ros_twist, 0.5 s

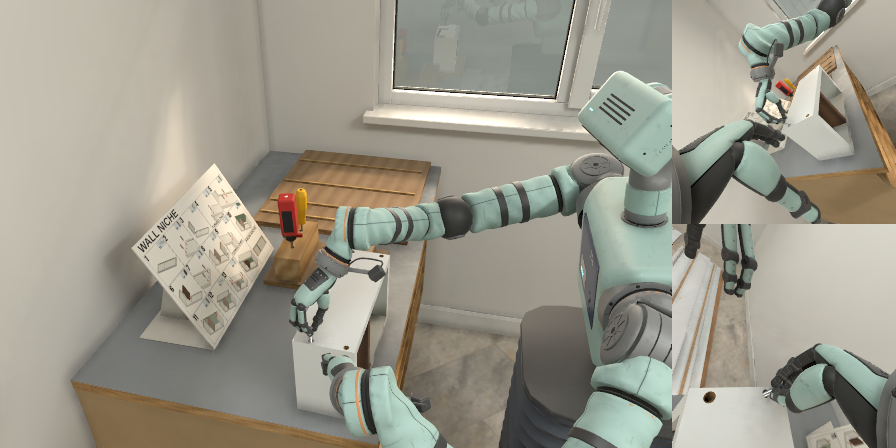R 577 159 216, 2 4 -100, 69 72 4, 0, tips 12 34 103, 19 45 104, 5 45 104. L 480 315 234, 15 -21 -97, -55 79 -26, 81, tips 12 10 103, 20 -89 104, 5 -90 106. Base. Camera 330 887 912, 22 -82 -52, -97 -25 -2

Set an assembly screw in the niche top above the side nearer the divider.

right_twist: {linear: {x: 0.000, y: 0.000, z: 0.000}, angular: {x: 0.00, y: 0.00, z: 0.00}}
right_gripper: {position: 0.005}
right_thumb: {thumb_x: -0.002, thumb_y: -0.014, thumb_z: 0.003}
right_index: {index_x: 0.003, index_y: 0.015, index_z: 0.003}
right_middle: {middle_x: 0.000, middle_y: 0.010, middle_z: 0.002}
left_twist: {linear: {x: 0.000, y: 0.000, z: 0.000}, angular: {x: 0.00, y: 0.00, z: 0.00}}
left_gripper: {position: 0.081}
left_thumb: {thumb_x: 0.000, thumb_y: 0.000, thumb_z: 0.000}
left_index: {index_x: 0.000, index_y: 0.000, index_z: 0.000}
left_middle: {middle_x: 0.000, middle_y: 0.000, middle_z: 0.000}
cmd_vel: {linear: {x: 0.000, y: 0.000}, angular: {z: 0.000}}
